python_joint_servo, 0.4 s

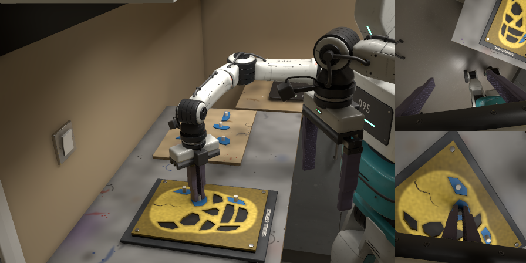R joints 93 27 -95 77 94 -88 124, 540 -148 38, -1 -1 -100, -96 -29 1, 11. L joints 152 45 -122 103 133 -98 49, 374 234 289, 0 0 -100, 0 -100 0, 128. Torso joints 370. Base. Camera 754 873 779, -19 -87 -46, -97 24 -6
right.servo_j([1.629, 0.470, -1.657, 1.351, 1.635, -1.533, 2.157])
right.gripper.move(0.011)
left.servo_j([2.650, 0.782, -2.123, 1.798, 2.318, -1.704, 0.857])
left.gripper.move(0.128)
torso.move(0.370)
base.move(0.000, 0.000, 0.000)

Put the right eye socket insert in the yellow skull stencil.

right.servo_j([1.629, 0.472, -1.656, 1.352, 1.635, -1.533, 2.156])
right.gripper.move(0.023)
left.servo_j([2.651, 0.781, -2.122, 1.797, 2.319, -1.704, 0.857])
